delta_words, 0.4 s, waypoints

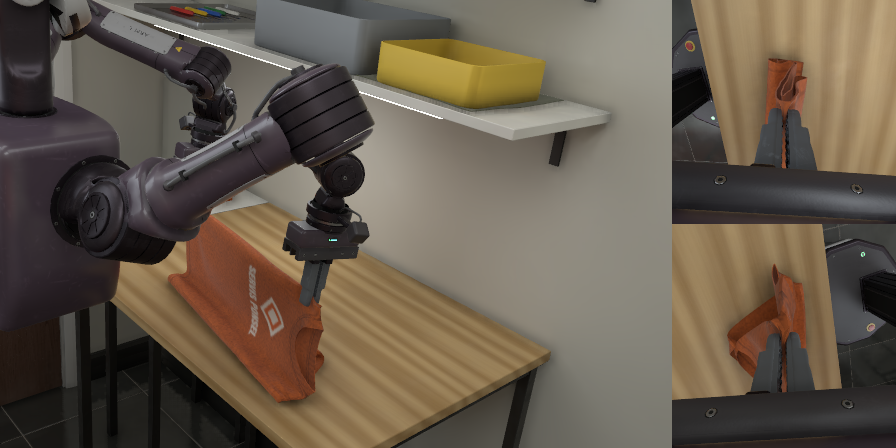R 15 548 1044, -11 99 -8, -82 -14 -56, 4. L -221 548 1391, -11 99 -7, 82 14 56, 3. Base. Camera 722, 4 37 93, 99 -10 0

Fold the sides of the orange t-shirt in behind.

R left 19 up 16 near 13 tipnear 1 tipleft 2 close 2 L left 19 up 15 near 12 tipnear 1 tipleft 1 close 2 B500500500
